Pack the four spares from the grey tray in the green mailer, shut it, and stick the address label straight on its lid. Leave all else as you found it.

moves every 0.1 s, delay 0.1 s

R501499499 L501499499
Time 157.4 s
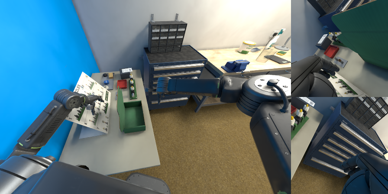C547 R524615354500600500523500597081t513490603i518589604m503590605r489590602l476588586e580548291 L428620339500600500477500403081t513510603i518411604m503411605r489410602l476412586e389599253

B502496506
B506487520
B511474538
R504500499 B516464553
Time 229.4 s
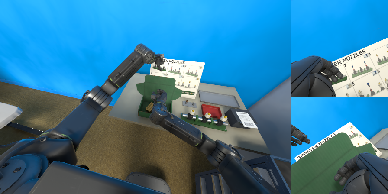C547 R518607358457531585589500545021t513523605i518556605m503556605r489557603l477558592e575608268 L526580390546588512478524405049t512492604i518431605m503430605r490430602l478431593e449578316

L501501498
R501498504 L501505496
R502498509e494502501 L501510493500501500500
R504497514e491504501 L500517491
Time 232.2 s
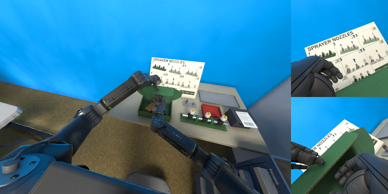C547 R518620358456508589589500545023t513523605i518559606m503557605r489557603l477558592e570617259 L522604370546588511478524405048t514493604i518433605m503431605r490432602l477432593e435596306

L503517508t500483498i500508499m500505499r500504500l499503499
L502516506t500482496i500510498m500508499r500505500l500504500
L502514504t500486496i500510498m500508499r500507500l500506500
L502510503500500500500t500491498i500507499m500505500
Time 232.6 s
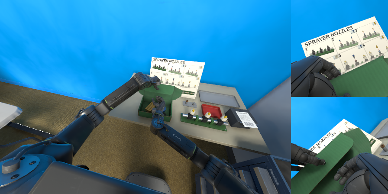C547 R517621357455509589589500545021t513523605i518556605m503557605r489557603l477558592e570617257 L523609373546589509477521405024t514475603i518440604m503438604r490438602l477437592e437597306

Lt499495499
Lt500493498i499509499m500504500r500504500l500505500
Lt499496499i499507499m500503500r500504500
Lt499499500i500505499r500504500l500504500
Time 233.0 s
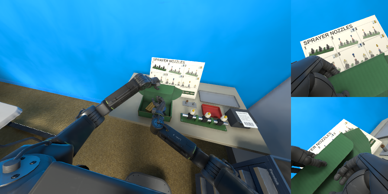C547 R517621357455509589589500545021t513523605i518556605m503557605r489557603l477558592e570617257 L523611373546588509477521405016t514472602i517443605m503443604r490444602l477443592e438597305

Lt499501501i500503500m500500501
Lt499503501i500501500r500501500
R502499499 L500500499m500499500
R512496497498497498500e510501492 L500496499502500500500t500499500i500500499m500500499
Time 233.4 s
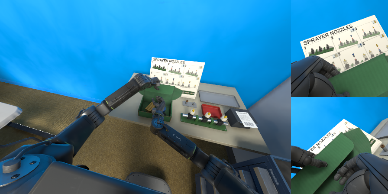C547 R517621357455509589589500545021t513523605i518556605m503557605r489557603l477558592e570617257 L523611373546588509477521405018t514474603i517444605m503443605r490446603l477445592e438597305

R524493496496493496500e522501485 L500489498503500500500t500498499r500499500l500499500
R538489494494489493500e538498478 L500481495t500499499i500499500m500499500r500498500l500498500
R549486493492486491500e549492475 L499473491t500499499i500498500m500498500r500498500l500497500
R556483492491484490500e559482478 L500467492t500499499i500498500m500497500r500498500l500497500
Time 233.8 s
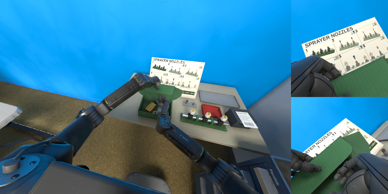C547 R524619355450515585586499551021t513523605i518556605m503557605r489557603l477558592e575618253 L523608372546588511477523405022t515477603i517442605m503442604r489444603l477443592e437597305

R559482492491482489500 L498464497501500500500t498504502i500498501m500501501r500500499l500499500
R559481494491482489500 L487465502t498500501i500500501m500501500
R559482495490482489500 L473468507500500499500t499491499i500505500m500503500
R559481497490482489500 L456478510497498493500t501481494i500511497m500505498
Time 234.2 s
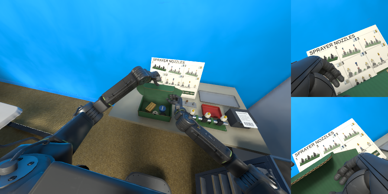C547 R544615353437532571573495568021t513523605i518556605m503557605r489557603l477558592e599607247 L520596372546588511477524406021t513476604i517441605m503443605r489443602l477442592e434593308

R558482498489482488500 L443490514493495486500t500502501i500501500m500499501
R556482503489482488500e551423503 L433502515490493480500i500498501m500500501
R553482510489483489500e539419511 L428510517488492478500m500499501e453506475
R547482518490484490500e526422520 L427515517487491477500e455505473
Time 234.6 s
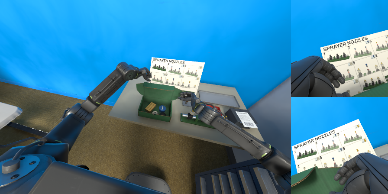C547 R558611353430546555560495580021t513523605i518556605m503557605r489557603l477558592e613591246 L505594376557582508485520403019t513475604i518444605m503443605r489443602l477442592e425593305

R540483523491487492500e513428526 L427520516487491476500
R528486519e505448522 L430528513487491476500
R517490512497496497500e501468514 L436533509488491478500
Re500486506 L454527505492493484500
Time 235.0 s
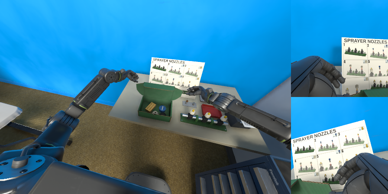C547 R570607358428556541548498588021t513523605i518556605m503557605r489557603l477558592e620569252 L484601381575566503497507400021t513477605i518443605m503444605r489443602l477442592e412595296

L473516502
L489507500498498496500
hold
hold
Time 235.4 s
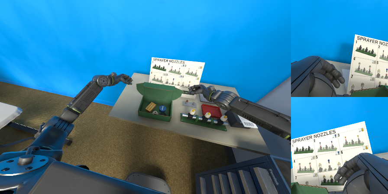C547 R571606359428557540547499588021t513523605i518556605m503557605r489557603l477558592e620566253 L475606382582557503502502400021t513477605i518443605m503444605r489443602l477442592e408597291

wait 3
R499499499
hold
R498499499
hold
L499499498
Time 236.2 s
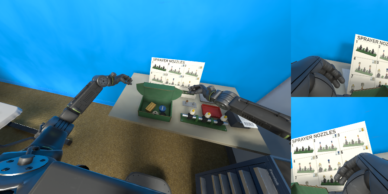C547 R571606359428557540547499588021t513523605i518556605m503557605r489557603l477558592e620566253 L475606382582557503503501400021t513477605i518443605m503444605r489443602l477442592e408597291

hold
hold
L500499499
R496503501 L505503500
